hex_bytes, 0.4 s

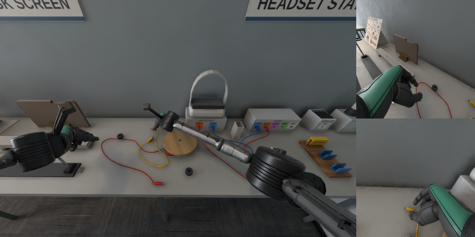R -116 488 495, -53 83 15, 29 1 96, 8, tips 15 30 125, 16 63 126, 6 44 74, -10 40 66, -21 39 60. L -317 375 324, 31 80 52, 86 0 -50, 8, tips 15 -30 125, 15 -63 126, 6 -43 74, -10 -40 66, -22 -39 60. Base. Head 0 35. Camera 522, 0 66 75, 100 0 0

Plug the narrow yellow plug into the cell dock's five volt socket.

7B08018ED800800800EA8800800800800800800800800800800800800800800800800800800800800800EB6800800800800800800800800800800800800800800800800800800800800
